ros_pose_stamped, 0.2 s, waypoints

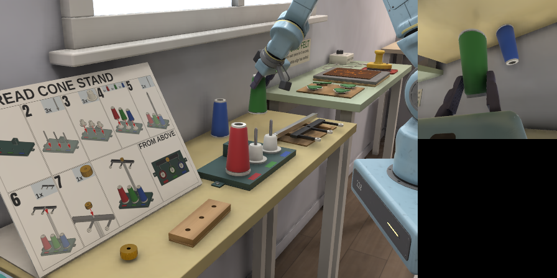R 370 -440 160, 39 -43 -82, 74 68 0, 41. Camera 504 806 420, 0 -95 -32, -100 0 -1
pose: {position: {x: 0.3703, y: -0.4401, z: 0.1602}, orientation: {x: 0.382, y: 0.873, z: -0.123, w: 0.277}}
gripper: {position: 0.0408}

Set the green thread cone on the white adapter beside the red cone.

pose: {position: {x: 0.3765, y: -0.4019, z: 0.1692}, orientation: {x: 0.401, y: 0.864, z: -0.129, w: 0.275}}
gripper: {position: 0.0367}
